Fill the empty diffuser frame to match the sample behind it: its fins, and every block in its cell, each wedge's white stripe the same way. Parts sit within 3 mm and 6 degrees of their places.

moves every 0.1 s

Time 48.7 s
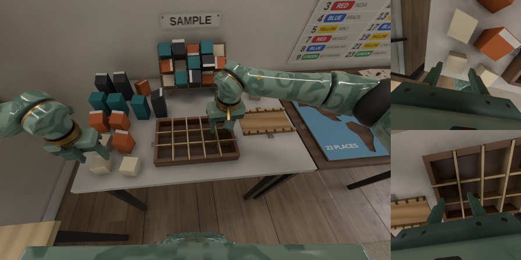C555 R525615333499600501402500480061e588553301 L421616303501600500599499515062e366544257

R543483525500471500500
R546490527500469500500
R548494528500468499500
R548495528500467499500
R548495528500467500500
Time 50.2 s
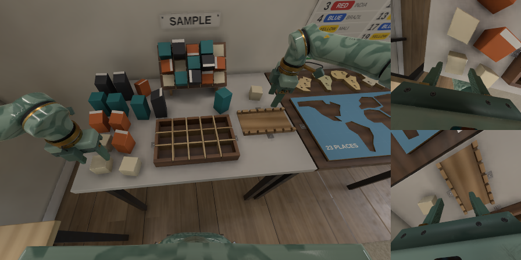C555 R576609363500600501485501401061e601540296 L421616303501600500599499516062e366545257

L500500500
L500505500
L500511499
L500514499
L500512499
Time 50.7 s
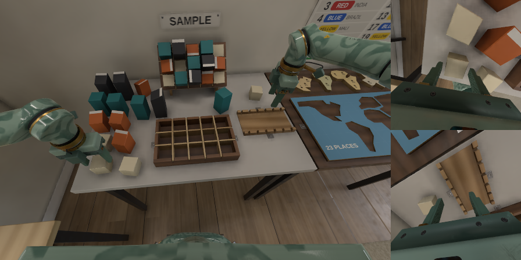C555 R576609363500600501485501401061e601540296 L421621303501600500599499516062e367546257

L500507499500501500500
L500502499
hold
hold
L500499500500500500460
L500499500500500500460
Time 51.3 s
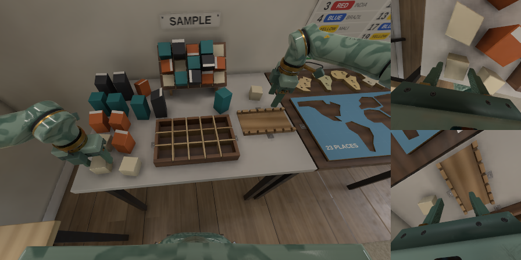C555 R576609363500600501484501401061e601540296 L421622302501600500599499515060e367547258

L500500500500500500460
L500500499500500500490
L501491499500500500490
L503475500500500500490
L510461502
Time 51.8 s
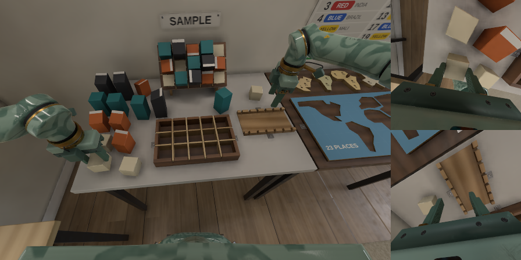C555 R576609363500600501485501401061e601540296 L422615303501600500599499515048e366545257

L521454503
L535459506500501500500e513488530
L548474509500502500500
L556489510500502500500
L559501511500502500500
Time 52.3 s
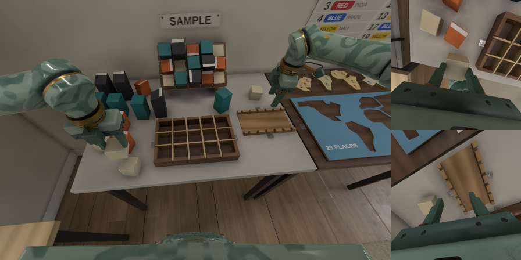C555 R576609363500600501485501401061e601540296 L445601306500600500599500513048e376541275

L559509511500502500500
L559512510500503499500
L553511509
L544510508501501499500
L529507505501501499500
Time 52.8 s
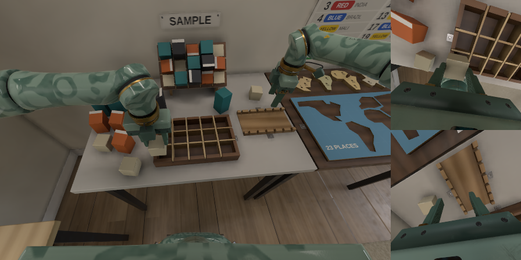C555 R576609363500600501485501401061e601540296 L472607311500600500600500509048e399546295

L513506502
L503504500
L500501500500500500500
hold
hold
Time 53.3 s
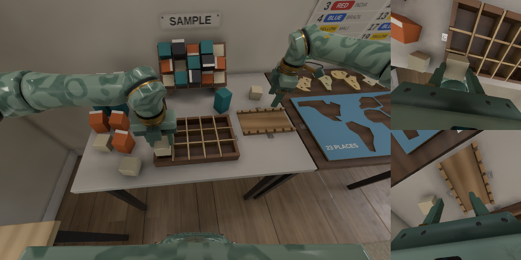C555 R576609363500600501484501401061e601540296 L474608312501600500600499509048e402548297

hold
L500505499
L500510499
L500512499
L500513499
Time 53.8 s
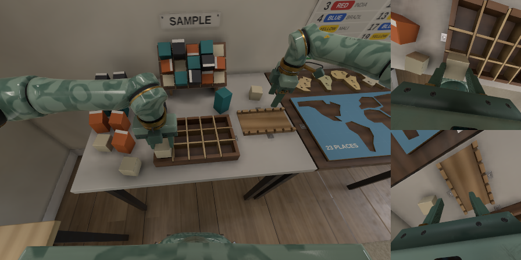C555 R576609363500600501485501401061e601540296 L474612312501600500600500509048e403550297

L500517499
L500519499
L500516500
L499511500
L500505499
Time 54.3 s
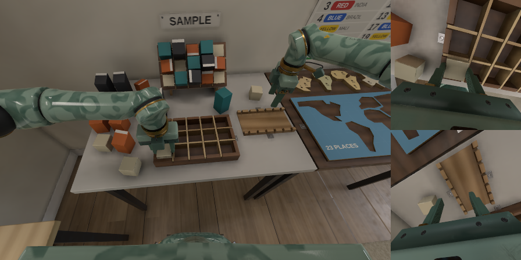C555 R576609363500600501485501401061e601540296 L474620312501600500600499509048e403554296

L500501499
hold
hold
L500500500500500500514
hold
hold
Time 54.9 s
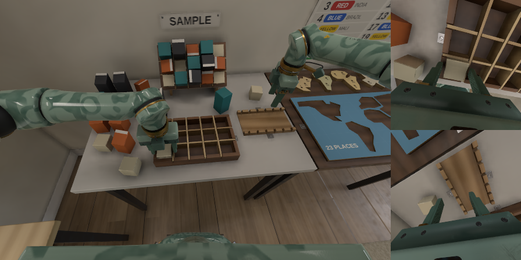C555 R576609363500600501484501401061e601540296 L474621312501600500600499509062e403554296

hold
L498492499
L496480497501501500500e494492498
L485477493500503500500
L468486486500506500500
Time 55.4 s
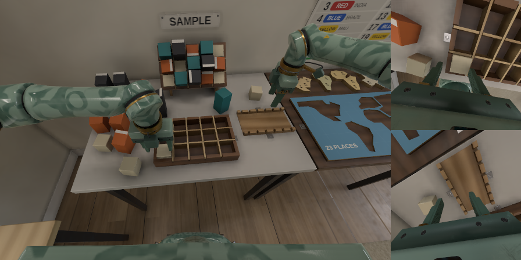C555 R576609363500600501484501401061e600540296 L469614310501600500600499506062e400552295

L456496481500508500500
L452502479499508500500
L456504481499508501500
L465504485500507501500
L477504490500504501500
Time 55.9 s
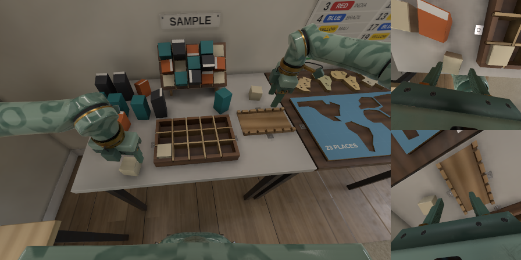C555 R576609363500600501484501401061e600540296 L447615301501600501600499492062e380547279

L489504495
L497504498
hold
hold
hold
L500506500
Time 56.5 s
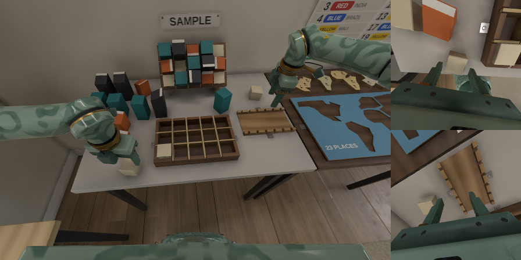C555 R576609363500600501485501401061e600540296 L446617300500600500600500491062e378548277

L500513500
L500514499
L500512499
L500507499
L500502500500501500500
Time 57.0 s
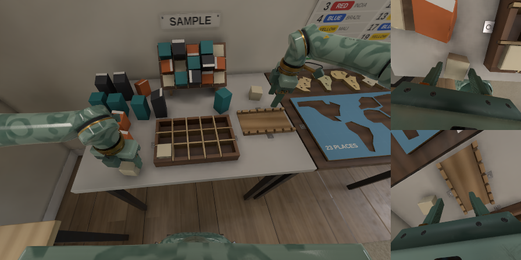C555 R576609363500600501485501401061e600540296 L446623300500600500600500492062e379551277

hold
hold
L500500499500500500460
L500500499500500500460
L500499499500500500460
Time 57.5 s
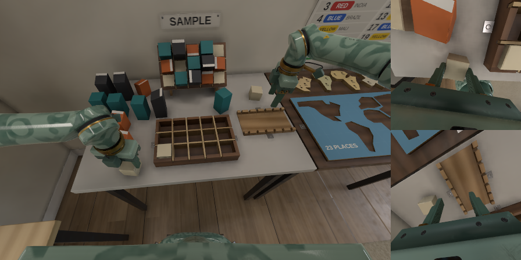C555 R576609363500600501484501401061e600540296 L446623300500600500600500491048e379551277

L500499499500500500490
L500497500500500500490
L502486501500499500490
L506472504
L517465510500498500500
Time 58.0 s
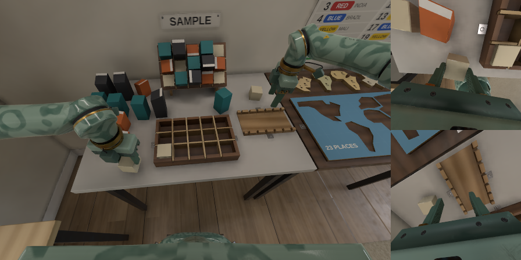C555 R576609363500600501485501401061e601540296 L447617301500600500600500492048e379548278

L528466517500497500500
L536474523500495500500
L541482527500495500500
L543489528500495500500
L544494529501494499500
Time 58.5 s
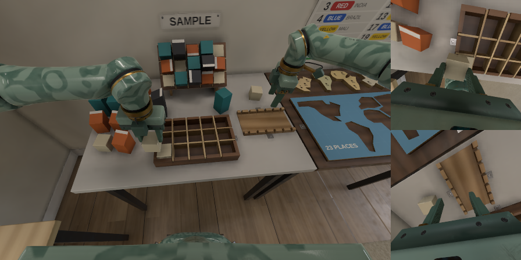C555 R576609363500600501485501401061e600540296 L469604315500600499600500501048e396543294

L544497529501494499500e543506523
L542500527501495499500
L534507522501496499500
L523513515501497500500
L511512507
